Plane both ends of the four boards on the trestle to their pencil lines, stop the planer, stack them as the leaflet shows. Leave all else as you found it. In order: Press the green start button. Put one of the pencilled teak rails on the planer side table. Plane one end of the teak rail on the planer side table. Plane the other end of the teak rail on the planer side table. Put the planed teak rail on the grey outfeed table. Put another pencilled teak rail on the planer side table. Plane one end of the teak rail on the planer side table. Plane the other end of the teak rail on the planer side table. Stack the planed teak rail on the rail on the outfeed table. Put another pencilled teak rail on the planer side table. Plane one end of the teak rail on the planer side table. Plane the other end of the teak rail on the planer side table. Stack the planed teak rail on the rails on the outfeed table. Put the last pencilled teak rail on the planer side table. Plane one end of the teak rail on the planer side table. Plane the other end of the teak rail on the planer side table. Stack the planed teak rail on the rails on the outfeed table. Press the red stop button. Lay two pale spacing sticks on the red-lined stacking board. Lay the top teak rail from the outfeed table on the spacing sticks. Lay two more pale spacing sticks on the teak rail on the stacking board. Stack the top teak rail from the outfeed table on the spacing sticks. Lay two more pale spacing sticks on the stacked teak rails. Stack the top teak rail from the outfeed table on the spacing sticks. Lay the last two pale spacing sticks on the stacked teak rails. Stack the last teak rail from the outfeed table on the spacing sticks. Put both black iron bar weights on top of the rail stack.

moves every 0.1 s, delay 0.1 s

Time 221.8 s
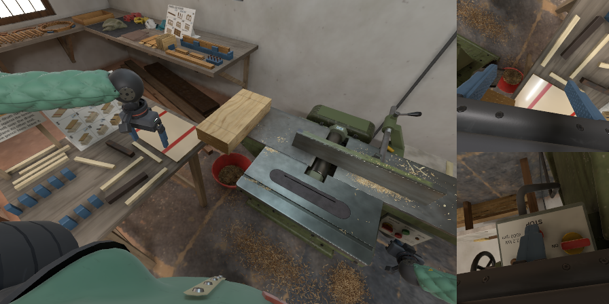C549 R700742317548558566419500559000e684604213 L431623370499600500404499528110e320549312 E516549

R494499492
hold
hold
hold
hold
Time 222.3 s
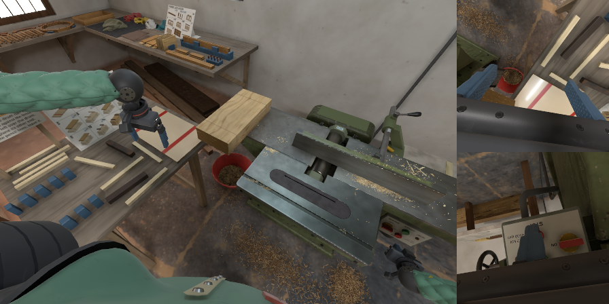C549 R697742313548557566419500559000e684603211 L431623370499600501404499528110e320549313 E516549

hold
hold
hold
hold
R495488494
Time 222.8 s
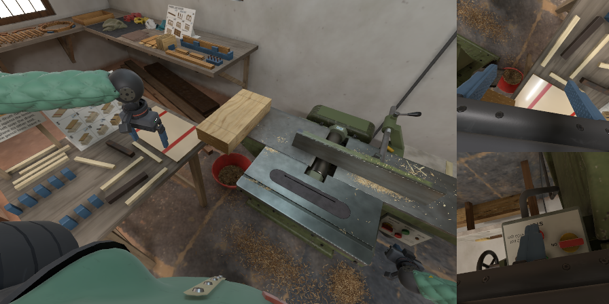C549 R697741313548557566419500559000e684603211 L431623370499600501404499528110e320549313 E516549

R491474487
R486459480499500500500e510466482
R481447476497499501500e512454478
R481441477493497503500
R482439479489496505500
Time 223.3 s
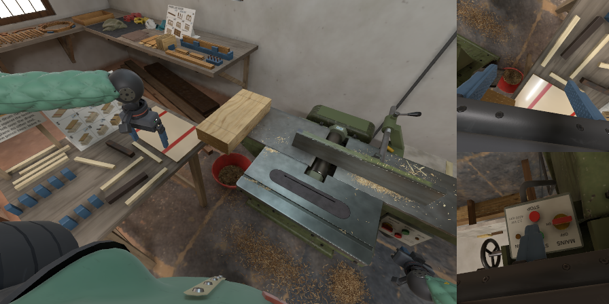C549 R691726305548559565419501559000e688589203 L431623370499600501404499528110e320549313 E516549

R483438481487495507500
R483438483486494508500
R480438484485494508500
R476439487485494508540
R469440493486494509540
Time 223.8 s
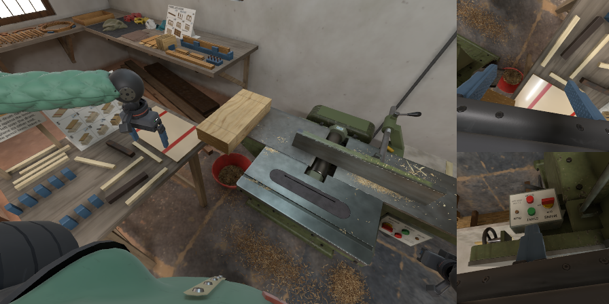C549 R683696296536576554415504552000e690558185 L431623370499600501404499528110e320549313 E516549

R461446499487495510540
R453453507489496511540
R447462515491496511540
R442470523493497511540
R441478527495499510539
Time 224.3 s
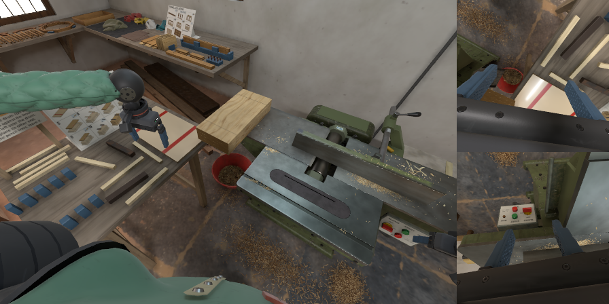C549 R660666297515592535410499543071e688546179 L431623370499600501404499528110e321549314 E516549

R439482530496500509500
R440485530497500509500
R438485530497499510500
R439484529497499509500e504540550
R439484529497499508500
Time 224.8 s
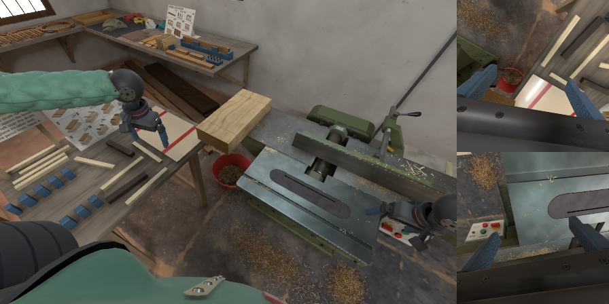C549 R631658311500596529411487543110e692564196 L431623370499600501404499528110e321549313 E516549

R441483528497500507500
R440484525496499506500
R438482524496498505500
R440482521496498503500e486536569
R438480520496497502500e481532575
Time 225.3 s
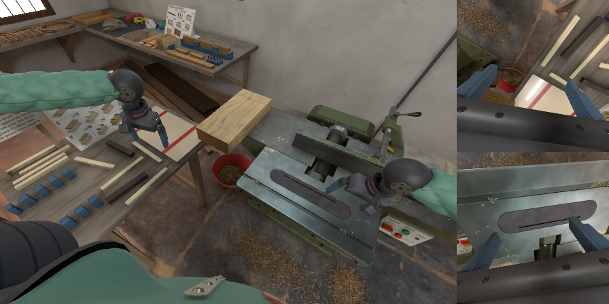C549 R595648328486597521412478543110e690585226 L431623370499600501404499528110e321549312 E516549

R439480517496497500500e476528577
R440480515496497498500e471525578
R439479512496496497500e464521581
R439478511495495496500e458515583
R439478510495495495500e451510583
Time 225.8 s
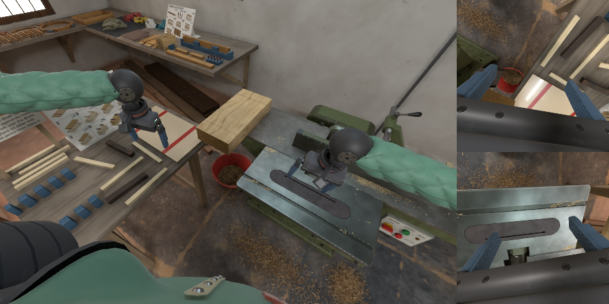C549 R562638337487598512410483539110e677600267 L431623369499600500404499528110e321549312 E516549

R440478509495495494500e447504579
R440477507496494493500
R442477507496494494500e441492570
R455483505496496495500e457477555
R469487503497497497500e474464540
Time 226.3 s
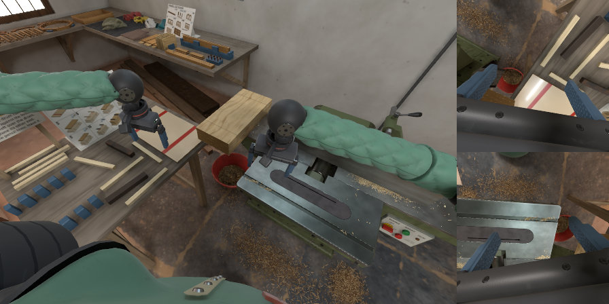C549 R532628342496600503405495531110e649601309 L432624369499600500404499528110e321549311 E516549

R485492501e486472522
R497496499500500500500
hold
hold
hold
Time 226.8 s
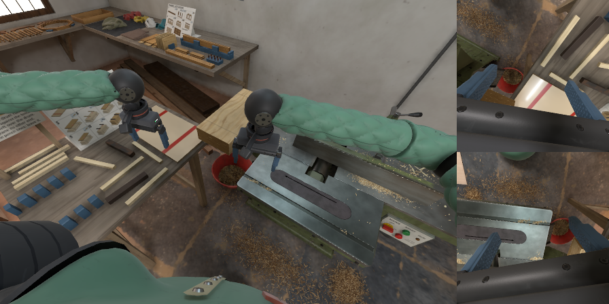C549 R521623344501600500404501528110e642590319 L432623369499600501404499528110e322549312 E516549

hold
hold
B501500501
B504501504
B508502508
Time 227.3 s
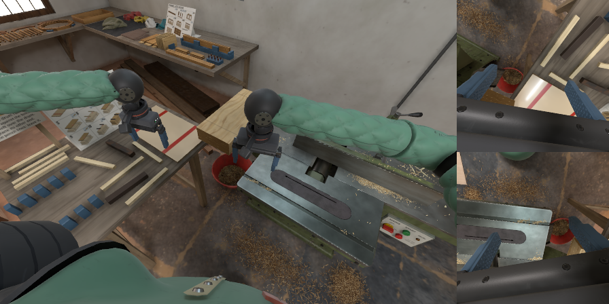C549 R521623344501600500404501528110e642590320 L432623369499600501404499528110e322549311 E516549

B512504512
B515505516
B518506520
B521507524
B525509528
